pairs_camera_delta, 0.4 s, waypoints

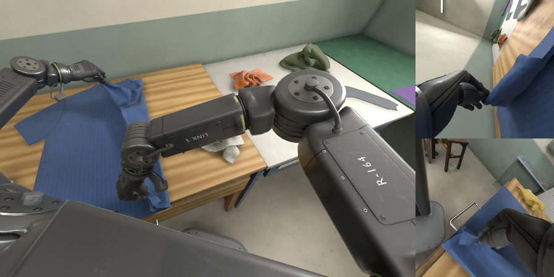R -173 153 441, 17 49 85, -87 48 -10, 0, tips 11 35 105, 18 46 107, 2 45 106, -11 38 102, -23 40 92. L -412 -226 630, 7 3 100, -82 57 4, 0, tips 11 -49 101, 19 -39 105, 3 -41 106, -11 -38 102, -23 -40 92. Base. Head 14 54. Camera 639, 0 -58 -82

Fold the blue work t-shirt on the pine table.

R: position x=-13 y=+12 z=+9 rotation rx=-1.0 ry=-1.4 rz=+1.0 thumb thumb_x=+7 thumb_y=+36 thumb_z=-21 index index_x=-2 index_y=-23 index_z=-11 middle middle_x=+2 middle_y=-11 middle_z=-6 ring ring_x=+0 ring_y=-1 ring_z=-1 little little_x=+0 little_y=+0 little_z=+0 | L: position x=-38 y=+38 z=+30 rotation rx=+1.2 ry=+1.9 rz=-0.3 grip=+1 thumb thumb_x=+6 thumb_y=-24 thumb_z=-16 index index_x=-4 index_y=+18 index_z=-10 middle middle_x=+1 middle_y=+12 middle_z=-7 ring ring_x=+0 ring_y=+0 ring_z=+0 little little_x=+0 little_y=+0 little_z=+0
